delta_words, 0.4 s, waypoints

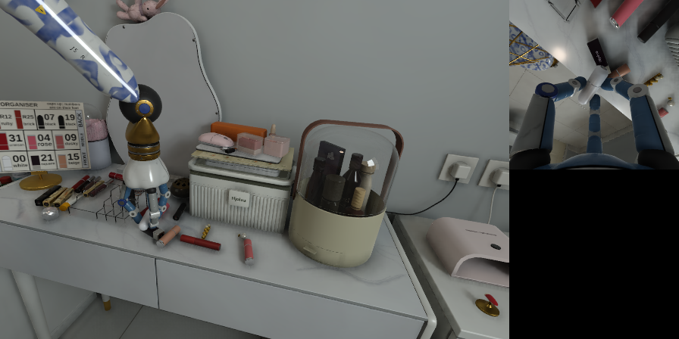R -206 350 501, 0 100 0, 100 0 6, 24, tips 0 -21 147, 16 10 146, -16 11 146. Base. Camera 419, 3 39 92, 100 -9 0

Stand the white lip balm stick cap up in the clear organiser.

R right 46 down 28 near 36 cw 15 close 15t500507498i500495499m501494499 B500500500
